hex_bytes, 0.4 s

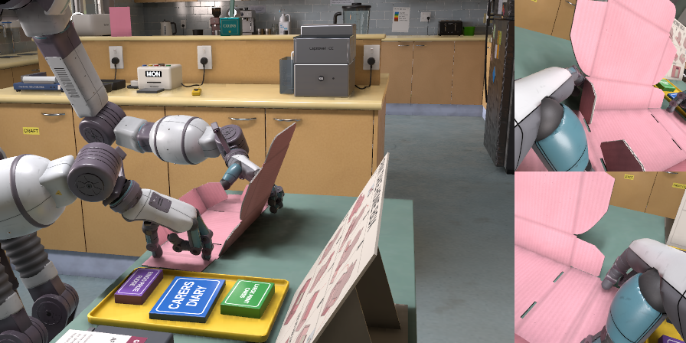R -160 467 1127, 6 91 42, 99 1 -17, 54, tips 22 7 153, 21 108 154, 8 54 93. L -68 466 1422, -39 54 -74, -88 1 47, 119, tips 22 45 130, 29 -161 129, 6 -160 132. Base. Camera 1269, 0 26 97, 100 2 0

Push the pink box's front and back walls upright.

800800800800800800AD88008008008008008008008008008767FA8AE9BA7F56EC0008017B18368008008007FD83F841800800800
